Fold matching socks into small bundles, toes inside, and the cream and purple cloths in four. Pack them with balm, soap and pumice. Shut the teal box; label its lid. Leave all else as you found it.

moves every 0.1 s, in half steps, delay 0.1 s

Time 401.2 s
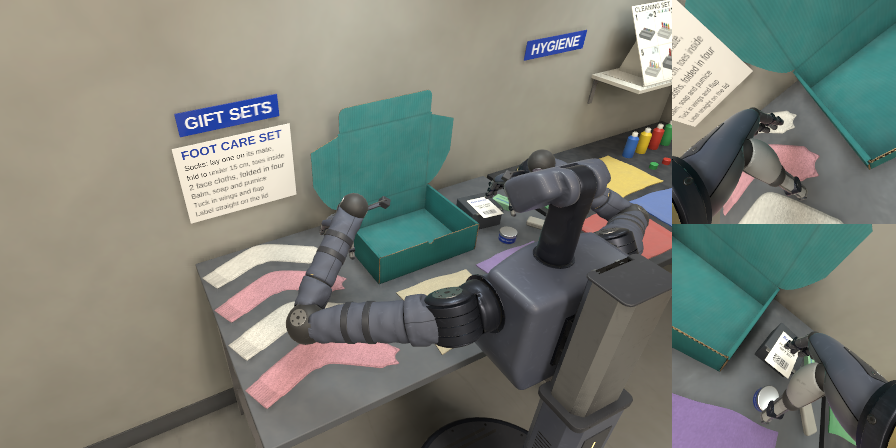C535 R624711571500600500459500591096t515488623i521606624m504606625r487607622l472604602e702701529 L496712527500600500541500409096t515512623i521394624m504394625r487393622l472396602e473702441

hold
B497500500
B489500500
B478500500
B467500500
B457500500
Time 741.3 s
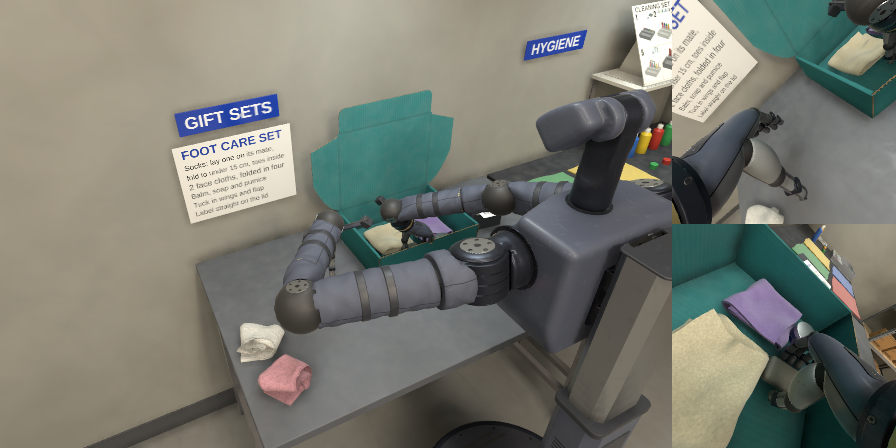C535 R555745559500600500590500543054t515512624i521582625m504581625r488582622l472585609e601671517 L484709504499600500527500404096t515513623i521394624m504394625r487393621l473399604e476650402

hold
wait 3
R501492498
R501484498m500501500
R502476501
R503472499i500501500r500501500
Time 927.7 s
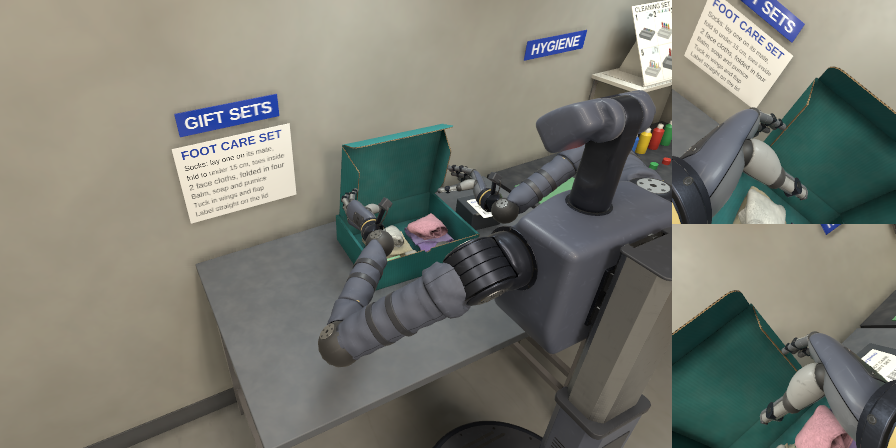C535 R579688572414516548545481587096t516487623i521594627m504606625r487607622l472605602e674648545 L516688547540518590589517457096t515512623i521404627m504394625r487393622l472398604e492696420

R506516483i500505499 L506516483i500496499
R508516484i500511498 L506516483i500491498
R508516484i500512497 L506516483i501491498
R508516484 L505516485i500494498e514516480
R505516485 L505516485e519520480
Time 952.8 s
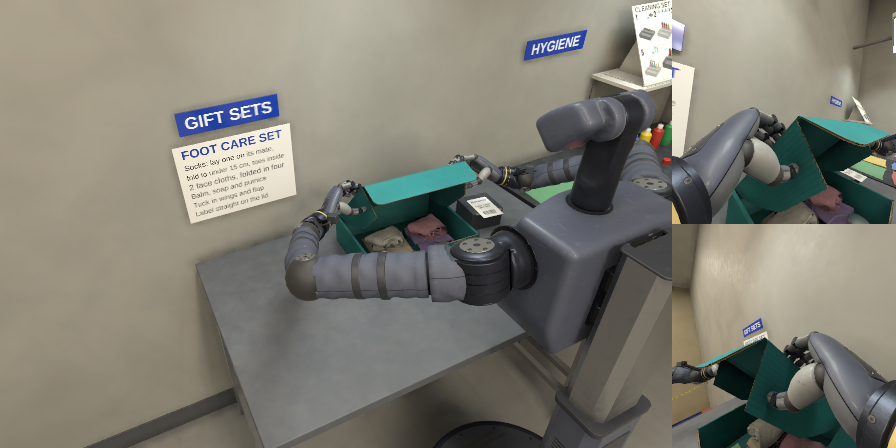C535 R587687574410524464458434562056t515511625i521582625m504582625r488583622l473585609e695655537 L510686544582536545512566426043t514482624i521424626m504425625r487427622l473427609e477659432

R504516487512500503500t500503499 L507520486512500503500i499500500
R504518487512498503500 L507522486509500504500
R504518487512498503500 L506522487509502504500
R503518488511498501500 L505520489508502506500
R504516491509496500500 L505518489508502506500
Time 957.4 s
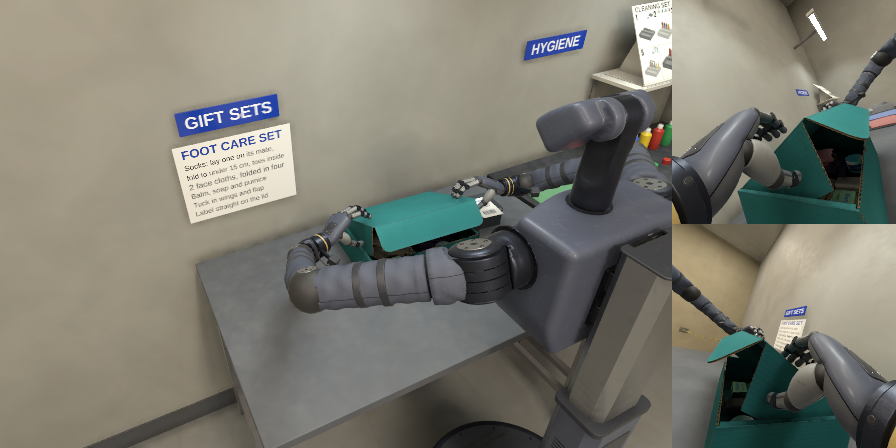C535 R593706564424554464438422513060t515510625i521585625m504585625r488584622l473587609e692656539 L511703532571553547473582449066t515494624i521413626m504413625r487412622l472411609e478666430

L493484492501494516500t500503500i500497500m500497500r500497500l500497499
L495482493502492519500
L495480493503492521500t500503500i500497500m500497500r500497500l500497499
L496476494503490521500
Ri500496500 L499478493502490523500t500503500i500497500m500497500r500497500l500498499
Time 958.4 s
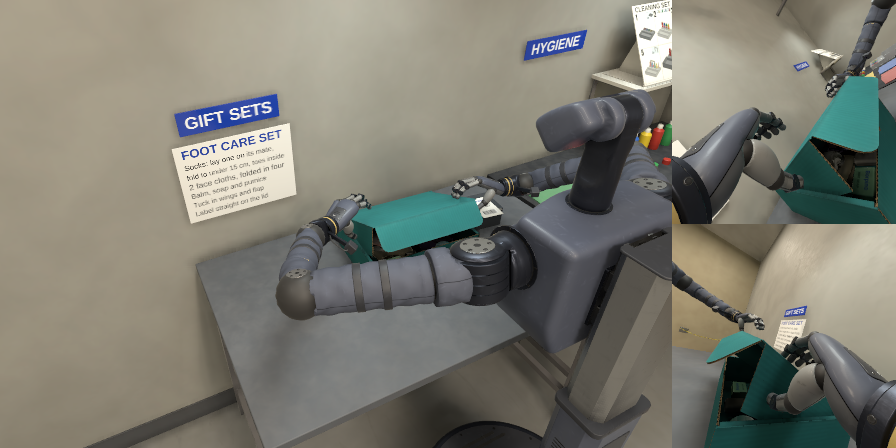C535 R592706564424554464438423513060t515509624i521584625m504584625r488584622l473587609e692656539 L509693529538573557458569440078t515500624i521406626m504406625r487406622l473407608e475653414

L530476484483474503500t500501500i500499500m500499500r500498500l499497499
L533478483486476502500t500501500m500499500l499497499
L532482485487480500500
Ri500497500 L536482486488480501500t500501500i500499500m500499500l500498499
L539480488487478500500e506428516
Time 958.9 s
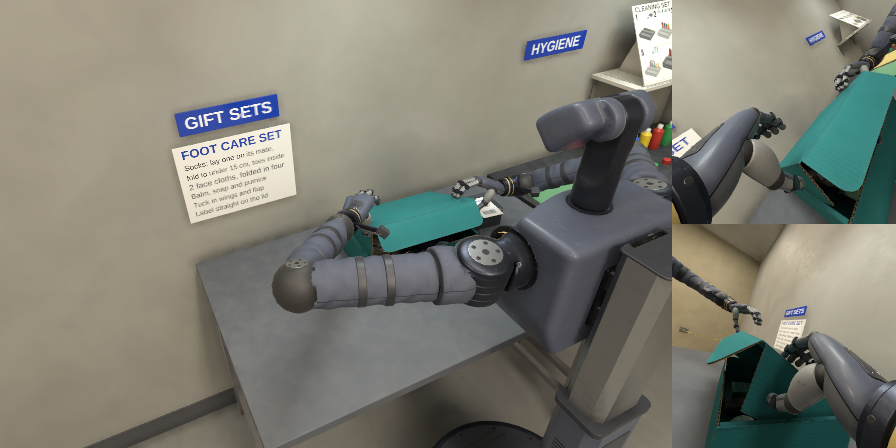C535 R592706564424554464438423513060t515509624i521584625m504584625r488584622l473587609e692656539 L517688524524581553473558423081t515501624i521405626m504405625r487404622l472404607e475642408

L540482491484476501500t500501500m500499500r500499500e506430523
Ri500497500 L538488494483474503500m500499500
L538492501483474503500
L534498508484476501500e509464555
L534500512486478502500e509478560
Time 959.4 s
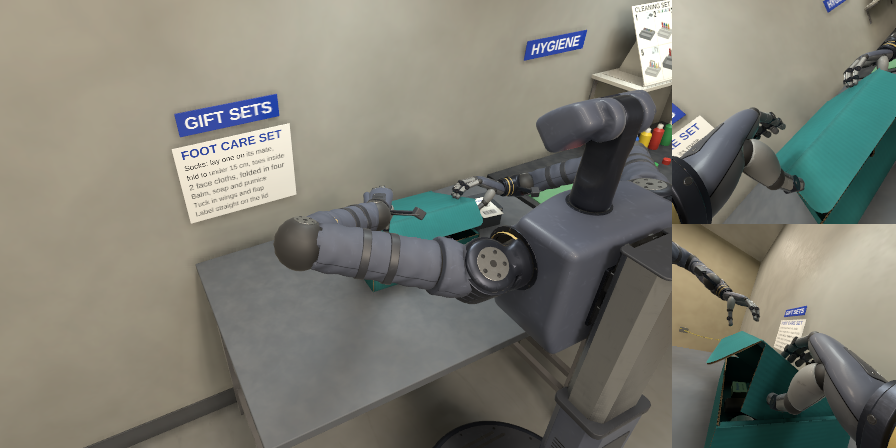C535 R593706564424554464438423513060t515509624i521584625m504584625r488584622l473587609e692656539 L527684522511589545493546412083t515503624i521404626m504404625r487404622l473405607e477625416

L537502516488480503500e511484568
Re496494503 L538504518488480503500e514488576
L540506522488480501500e520492583
L544508524488480501500e526492588
Ri501498500 L547512523487480500500
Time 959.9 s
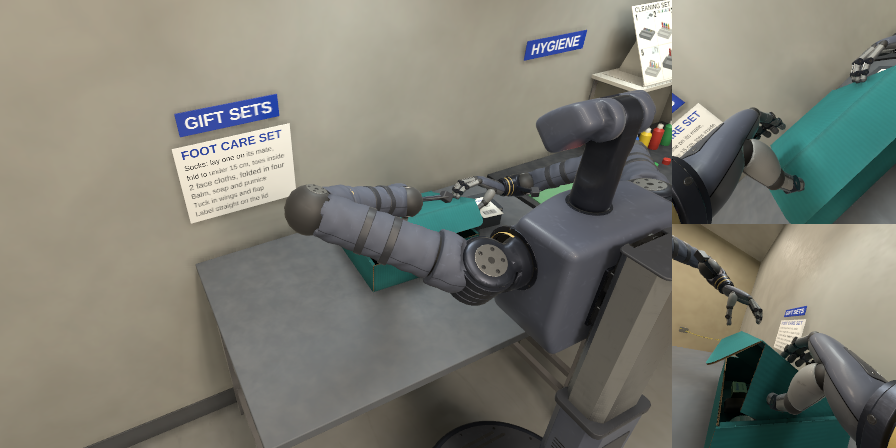C535 R592706564424554464438423513060t515509624i521583625m504584625r488584622l473587609e692655539 L537686527502594535511535407083t515503624i521404626m504404625r487404622l473405607e480620436

L548514521488482501500
L547514523488482501500
Ri500498500 L545516522488484501500
L541516520490486502500e551490569
Ri499498500 L536514518492486503500e549492559
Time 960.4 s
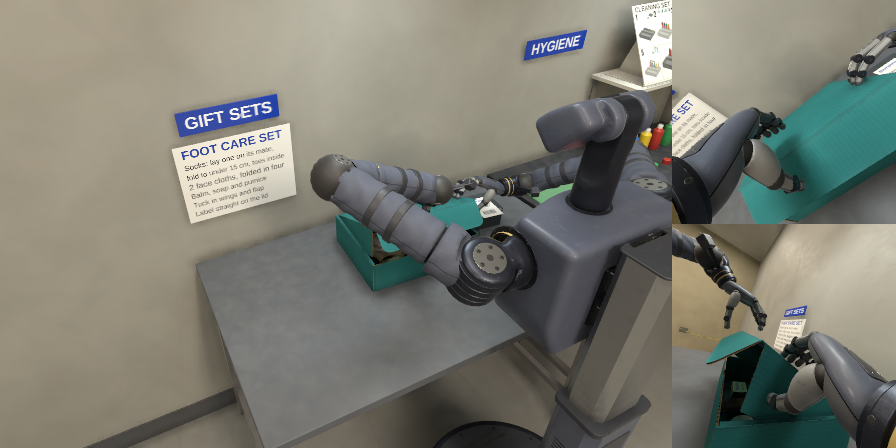C535 R593706564424554464438423514060t515509624i522584625m504584625r488584622l473587609e692656539 L550690532496597523527524407083t515503624i521404626m504404625r487404622l473405607e492618459

L531514515495488502500e541500549
L528512511496492500500e532502535
L520510510496494500500
L513506506497496501500
hold
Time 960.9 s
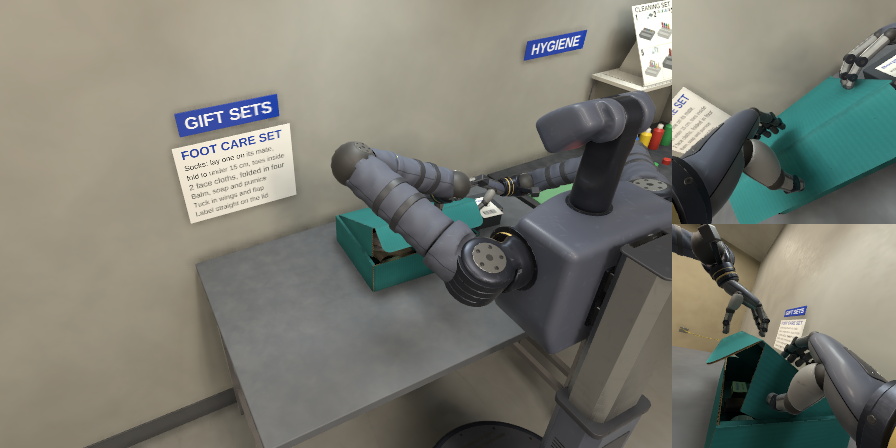C535 R593706564424554464438423514060t515509624i521584625m504584625r488584622l473587609e692656539 L557694536493598518535519408083t515503624i521404626m504404625r487404622l473405607e502617472

L502500501
hold
hold
L498502499
L498504499
L499506502
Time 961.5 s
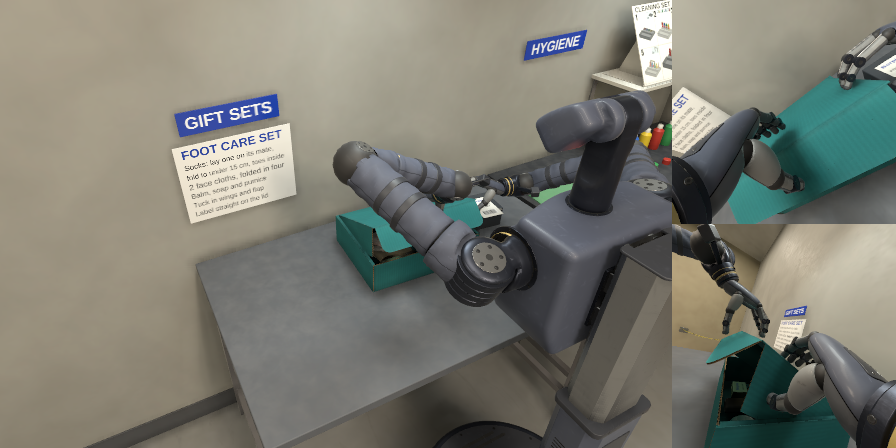C535 R593706564424554464438423513060t515509624i521584625m504584625r488584622l473587609e692656539 L558694536493598518535519408083t515503624i521404626m504404625r487404622l473405607e503617473

L499506502500498500500
L500506500
L500508500
L499510502
L499510502t500499500i500499500
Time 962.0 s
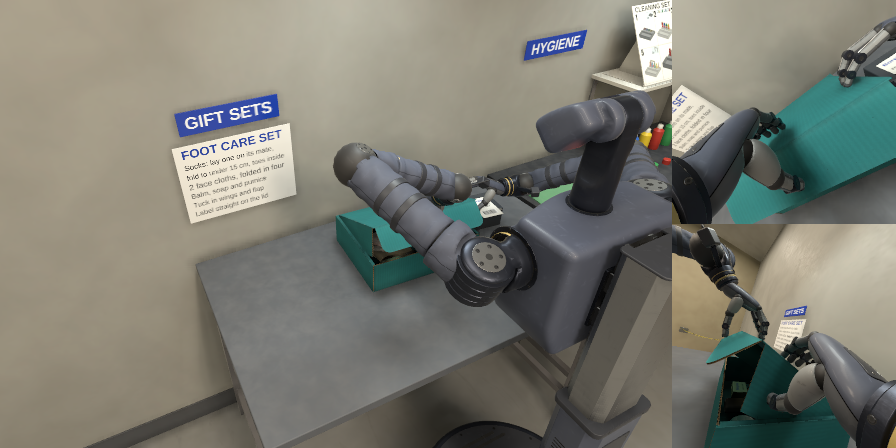C535 R593706564424554464438423513060t515509624i521584625m504584625r488584622l473587609e692656539 L557696536493598517536519409083t515503624i521404626m504404625r487404622l473405607e503619474

L499508502i500500499
Ri500499500 L501508503
L502508501
L500508500m500501500r500501499
L500508500503500499500
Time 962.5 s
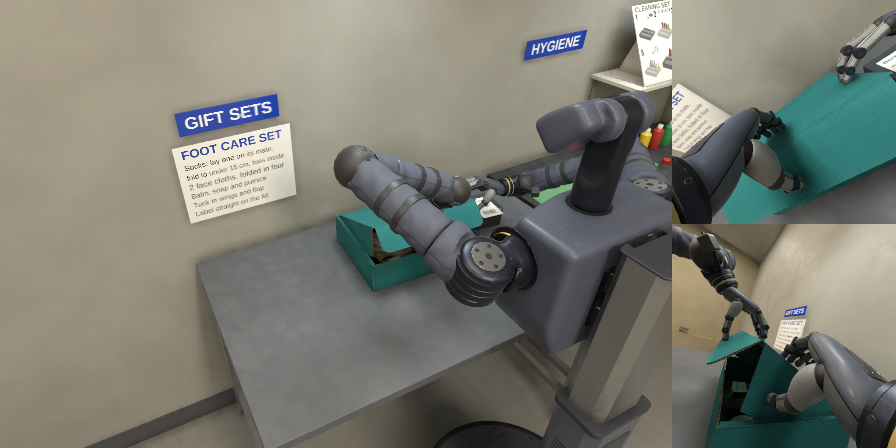C535 R593706564424554464438423513060t515509624i521584625m504584625r488584622l473587609e692656539 L557698537493598518536519409082t515502624i521405625m504404625r487404622l473405607e503620475

L500508500504500500500i500501501l499499500
L498506499505500503500t500499500
Ri500501500 L500506500507500504500i500502500r500501500
Ri500501500 L500506500509500504500t500498500i500501500r500503500l500502501
L500506500509500504500t500492501i500503500m500502500r500505500l500504502
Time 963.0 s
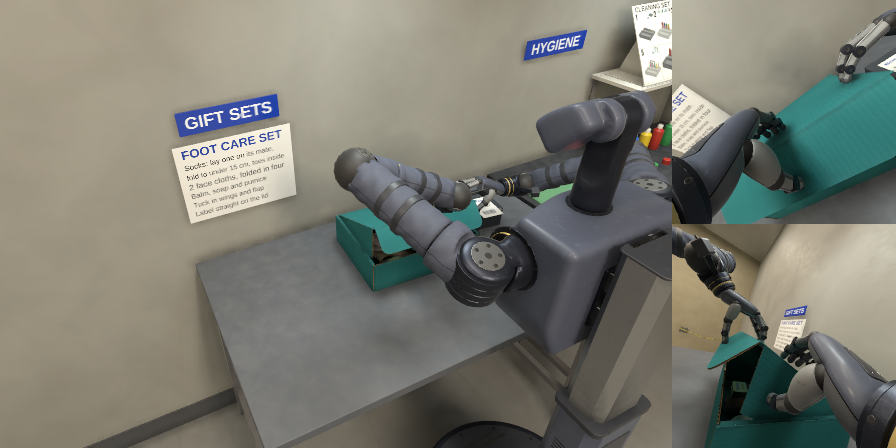C535 R593706564424554464438423513060t515509624i521584625m504584625r488584622l473587609e692656539 L557700537491597523536524410081t515502624i521406625m504405625r487405621l472404607e504622475

L500506500508500502500e504504506
L499506502508500502500t500492501i500504501m500503500r500504500l500503501e504504506
L499506502509500504500l500502501e505506507
L500506500509500504500i500503500
L499506502507500504500
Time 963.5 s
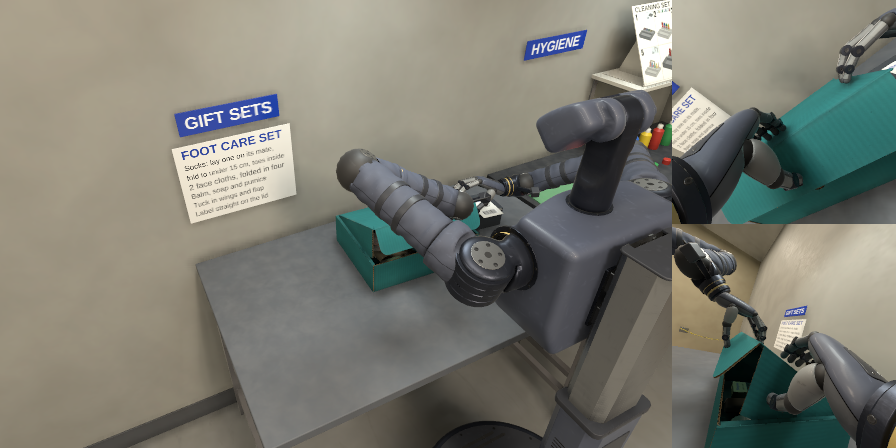C535 R593706564424554464438423513060t515509624i521584625m504584625r488584622l473587609e692656539 L557701537488595530535533412074t515497625i521408626m504407625r487411621l472409609e505624477

R500500500 L499506502507500504500
L497506501510500503500t501495500i500503500m500502500r500501500l500501500
L499506502510500503500
L499506502507498504500t501495500i500503500r500502500l500501500
L499506502507500504500t500494500i500503500m500502500r500502500l500501500
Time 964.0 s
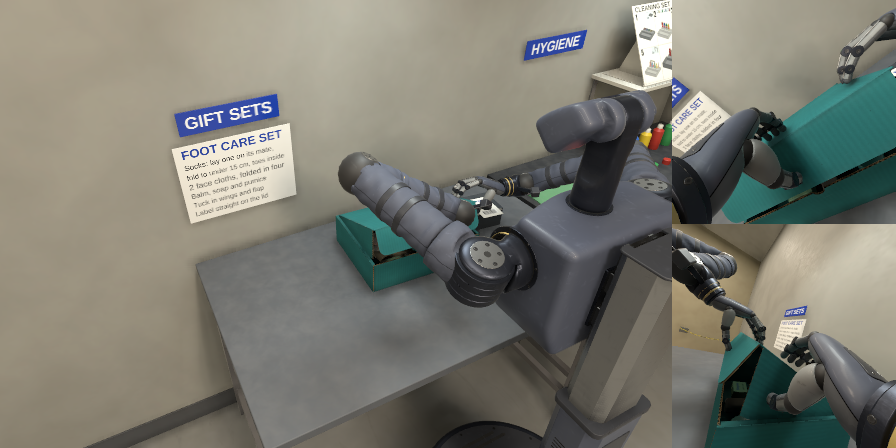C535 R593706564424554464438423513060t515509624i521584625m504584625r488584622l473587609e692656539 L557702538485591538534540415071t515495625i521410625m504409625r487412621l472411609e506627479

L499506502507500504500i500504500r500502500l500502500
L499506502507500504500m500502500r500502500
L499504502505500503500t501494500m500503500r500502500l500502500
L499502502504500502500i500503500
L499502502504500500500r500502500
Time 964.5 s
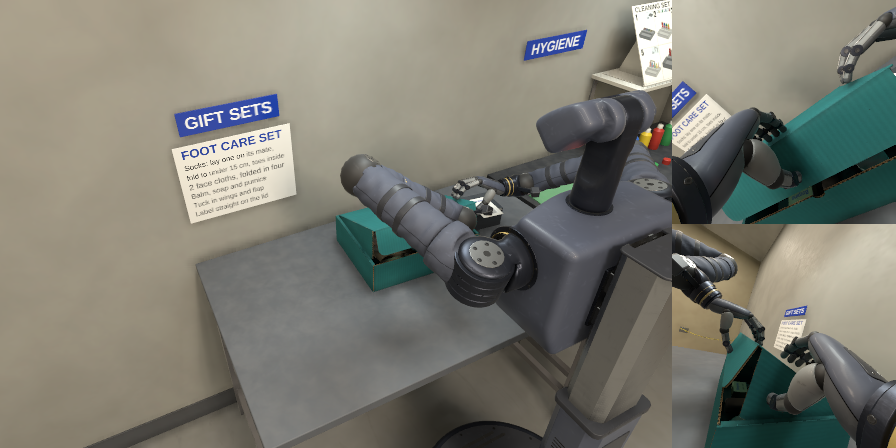C535 R593706564424554464438423513060t515509624i521584625m504584625r488584622l473587609e692656539 L557703538483589543532546417067t515493625i521412625m504411625r487415621l473413609e507629480

L499502502t500497500i500502500m500501500
L497502501502500501500t500498500i500501500
Lt501499500
L499502502t500499500m500499500
Li500500501m501500500
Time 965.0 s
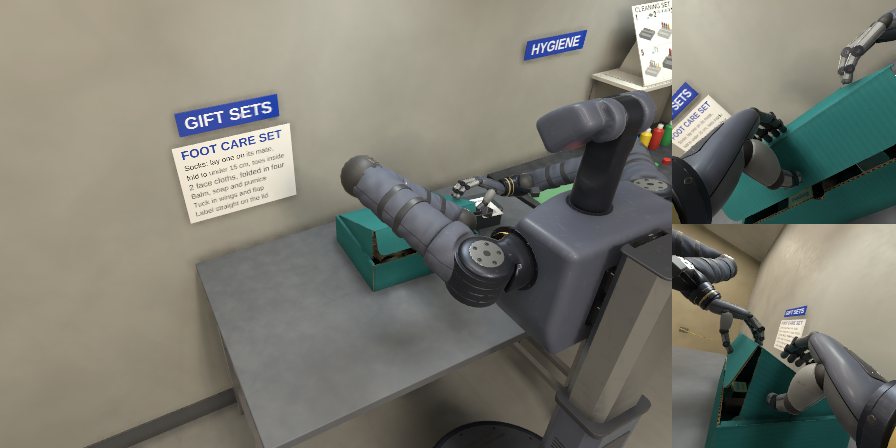C535 R593706564424554464438423513060t515509624i521584625m504584625r488584622l473587609e692656539 L557703538483588545532548418067t515494625i521412625m504412625r487416621l473414609e507630481

Lt500499500i500499500
hold
Lt500499500m499500500
L499502502t500499500r500499500l500499500e505496503
L499502502502500501500t501500500r500496501l500496500
L499504502504500502500t501500500r500495500l500495500
L499504502505500503500t500499500r500496500l500498500
